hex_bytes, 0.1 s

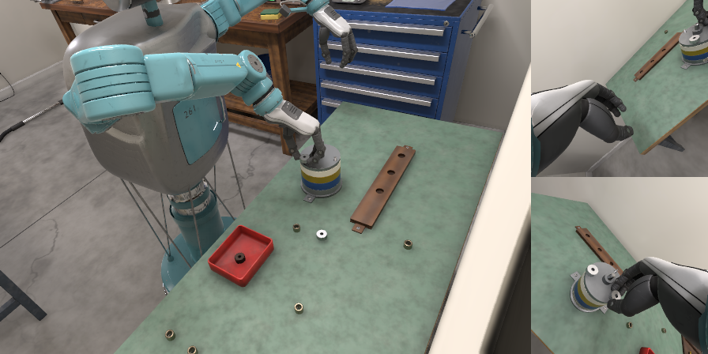R 15 501 637, 0 100 -1, 91 0 -41, 16, tips 15 31 125, 24 62 126, 6 63 125. L 132 436 955, 0 100 0, -80 0 61, 30, tips 15 -24 125, 23 -70 126, 6 -69 125. Base. Camera 606, -9 65 75, 99 14 0

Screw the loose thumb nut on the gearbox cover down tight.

800800800800800800FFB8018117FB7FD7F27FF800800800800800800800800800AF0800800800800800800800800800800800800
